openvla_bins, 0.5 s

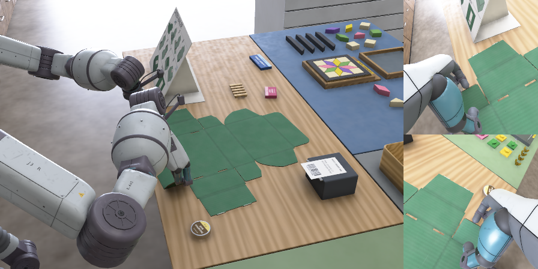R -70 118 1350, 4 58 82, 45 72 -53, 30, tips 23 22 137, 24 91 136, 9 54 93. L -186 -36 1579, 28 89 36, 29 28 -91, 30, tips 24 -22 137, 24 -91 137, 8 -54 93. Base. Camera 941, -4 -82 -58

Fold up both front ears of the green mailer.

139 161 120 153 116 134 66 128 128 128 128 130 129 128 128 128 118 132 160 102 138 122 66 128 128 128 127 125 130 128 128 128 128 128 128
